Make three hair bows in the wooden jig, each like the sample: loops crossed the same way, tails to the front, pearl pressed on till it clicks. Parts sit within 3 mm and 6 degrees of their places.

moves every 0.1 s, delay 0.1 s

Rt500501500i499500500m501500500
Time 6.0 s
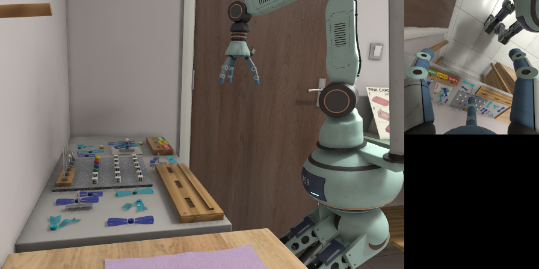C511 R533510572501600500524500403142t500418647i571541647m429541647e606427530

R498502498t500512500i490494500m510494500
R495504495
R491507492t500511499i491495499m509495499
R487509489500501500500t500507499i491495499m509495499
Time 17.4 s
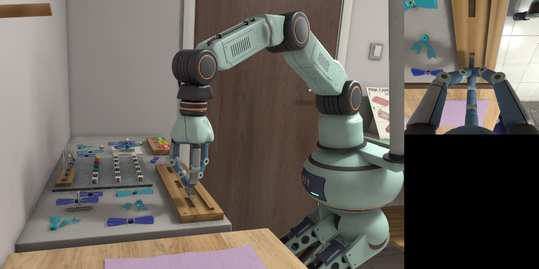C511 R497563426500600500597500477000t500492646i507504646m494504647e556473484

hold
R500503499501499501500
R501506499503499501500
R501509498505499501500
R501510498505499501500
R500508499503499501500
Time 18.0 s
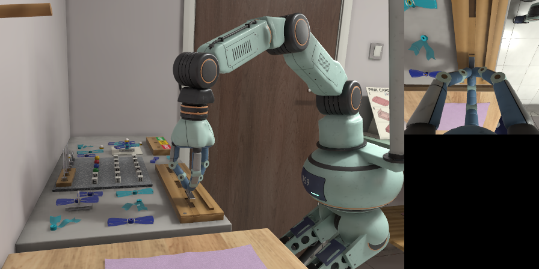C511 R497565426499600504597502478000t500492646i507504646m494504647e556476482

R500505500
R500502500
R501501499
R501501498499500500500
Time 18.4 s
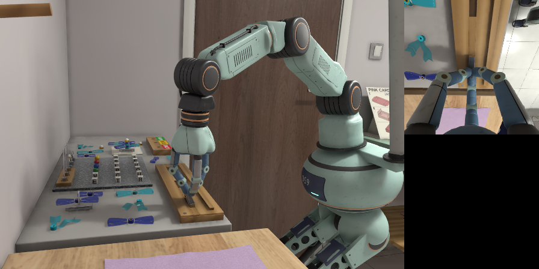C511 R497567426498600507598503479000t500492646i507504646m494504647e556478481

hold
R499501500497500500500
R499502502496500499500
R500502502496500499500
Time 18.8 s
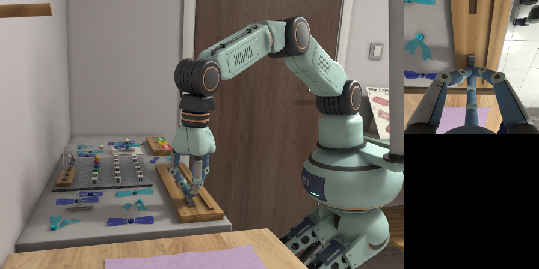C511 R497568425498600505598503479000t500492646i507504646m494503647e556477481

R500501501497500499500
R500501501498500499500
hold
hold
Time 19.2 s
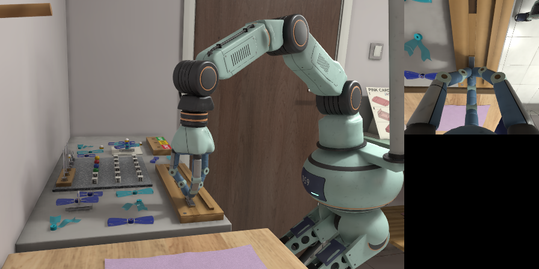C511 R497569426500600500598500478000t500492646i507504646m494503647e555475483

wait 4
Rt500502499i498499499m502499498
Rt500501500i499500500m501500500
Rt500498500i502501500m498501500
Rt500495500i504502500m496502500
Rt500489500i510506500m489506500
Rt500489500i510506500m489507500
Rm491505500
